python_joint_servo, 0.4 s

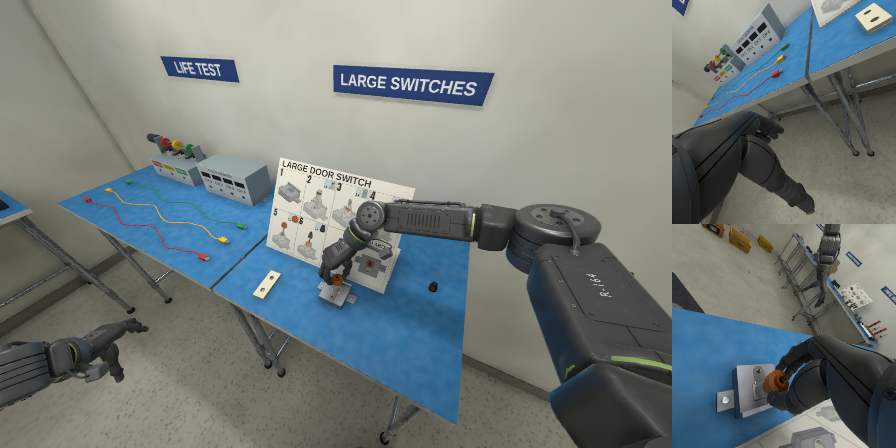R joints 86 39 -101 92 118 -53 -60, 500 -86 72, 0 1 -100, -17 99 1, 23, tips 13 20 104, 19 57 105, 5 55 105, -9 36 47, -18 35 43. L joints -11 103 -27 123 32 -27 73, 416 386 36, -1 0 -100, -100 0 1, 81, tips 13 10 103, 18 -89 104, 3 -90 105, -11 -90 102, -24 -88 86. Torso joints 731. Base. Head -10 40. Camera 151 -27 566, 75 -13 -65, -17 -99 -1
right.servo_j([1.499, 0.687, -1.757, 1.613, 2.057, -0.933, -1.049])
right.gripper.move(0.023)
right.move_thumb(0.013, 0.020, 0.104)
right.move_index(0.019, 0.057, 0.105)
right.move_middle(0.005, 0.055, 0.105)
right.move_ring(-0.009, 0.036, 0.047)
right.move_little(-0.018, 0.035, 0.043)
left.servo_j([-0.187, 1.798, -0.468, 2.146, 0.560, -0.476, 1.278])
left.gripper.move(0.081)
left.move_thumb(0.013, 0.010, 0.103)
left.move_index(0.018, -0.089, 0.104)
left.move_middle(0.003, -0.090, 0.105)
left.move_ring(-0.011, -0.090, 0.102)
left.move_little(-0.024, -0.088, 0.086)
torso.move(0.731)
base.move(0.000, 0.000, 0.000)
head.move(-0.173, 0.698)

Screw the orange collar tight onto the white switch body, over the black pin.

right.servo_j([1.480, 0.681, -1.758, 1.602, 2.048, -0.922, -1.059])
right.gripper.move(0.009)
right.move_thumb(0.014, 0.037, 0.099)
right.move_index(0.018, 0.047, 0.102)
right.move_middle(0.005, 0.048, 0.102)
right.move_little(-0.017, 0.034, 0.043)
head.move(-0.174, 0.698)
